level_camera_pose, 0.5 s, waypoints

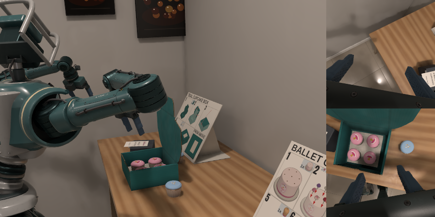R -122 313 1079, 26 94 22, 65 0 -76, 68. L -436 260 1553, 20 88 43, 91 -1 -42, 110. Base. Camera 557, -1 21 98, 100 5 0
R469578520526594522565500424068 L391565638520588543591499458110 B500500500

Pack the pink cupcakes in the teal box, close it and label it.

B477560346
